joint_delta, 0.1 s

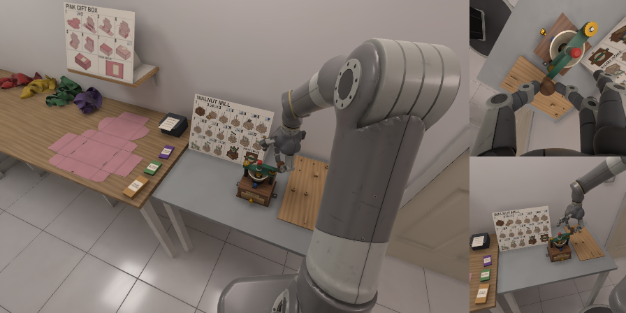R joints 16 25 11 109 -19 53 -29, 572 -59 238, 3 1 -100, 98 21 3, 25, tips 0 -26 175, 30 94 177, 0 22 177, -30 95 176. Torso joints 812. Base. Camera 19 152 900, 67 -4 -74, -6 -100 0

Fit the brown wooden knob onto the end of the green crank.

R500499500500500501500503t500498500i500500500m500502500r500500500 B500500500
